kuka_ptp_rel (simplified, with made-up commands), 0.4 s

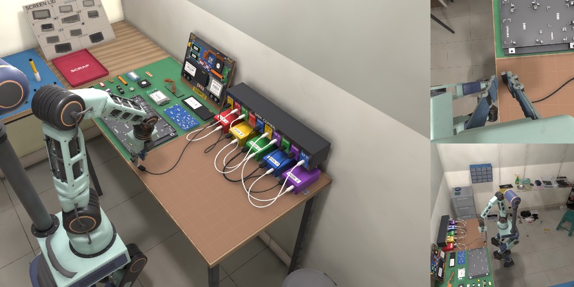R joints 17 2 39 133 26 45 -98, 309 209 62, -7 33 -94, 98 20 0, 27. Torso joints 234. Base. Camera -32 -771 1082, 42 59 -69, 80 -59 -1

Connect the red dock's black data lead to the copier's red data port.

PTP_REL {A1 -0.07, A2 0.07, A3 0.10, A4 0.64, A5 0.23, A6 -0.67, A7 -1.27}
